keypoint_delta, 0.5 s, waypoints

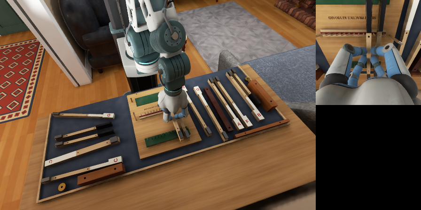R 26 547 318, 0 100 0, 87 0 -49, 16, tips 0 -16 156, 19 0 157, 0 19 157, -16 0 157. Base. Camera 621, -5 83 56, 100 6 0

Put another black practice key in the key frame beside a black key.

R500501500496500502504500498t500497500i503500500m500503500r497500500
